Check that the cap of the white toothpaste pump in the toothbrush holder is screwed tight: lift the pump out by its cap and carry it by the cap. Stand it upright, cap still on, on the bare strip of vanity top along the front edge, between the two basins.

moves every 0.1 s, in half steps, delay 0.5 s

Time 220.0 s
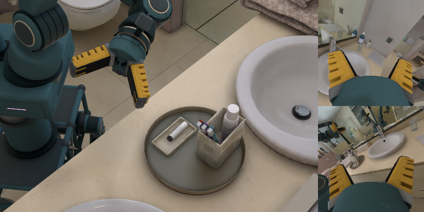C552 R357687387589507454456541420087e298611450 L479644373461511408410473535087e445601471

hold
L504502502502498499500
L510506508504496499500
L522514519512494499500
L536524529519490499494
L549532537525484498500
L558536543529482497494
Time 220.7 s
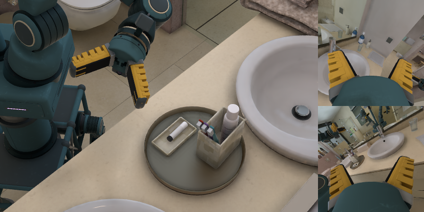C552 R357687387589507454456541420087e298611450 L479644373461511408410473535087e445601471

L560538547529482497500
L560540547529482497494
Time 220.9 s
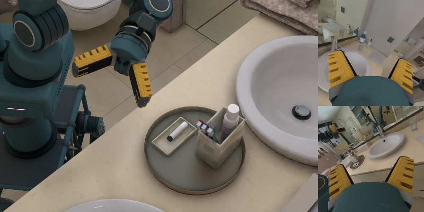C552 R357687387589507454456541420087e298611450 L480645374463513408410473533087e444601472

L563540547531480496500
L563540547531480496493
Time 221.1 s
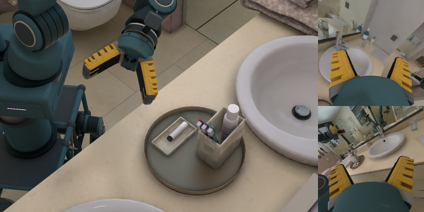C552 R357687387589507455456541420087e298611450 L485648377467521408408471526081e444600472

L562542545532480498500
L562542545532480498496
